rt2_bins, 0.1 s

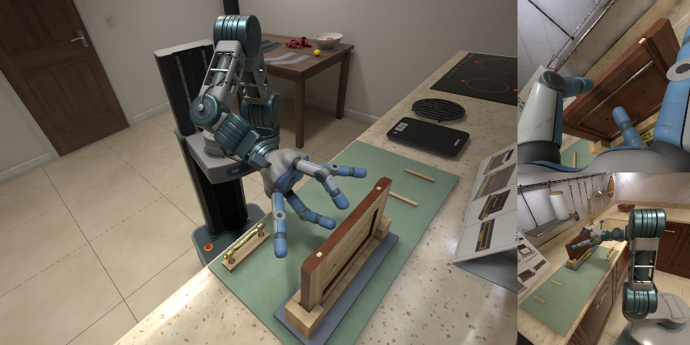R 666 -26 1130, 93 25 -27, -26 -7 -96, 47, tips 0 -33 157, 124 0 138, 0 33 157, -123 0 139. Base. Camera 899 -276 1500, -70 34 -63, 50 86 -9

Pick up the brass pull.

0 122 126 130 128 128 128 180 128 128 128 128 128 128 128 128 128 128 128 128 128 128 128
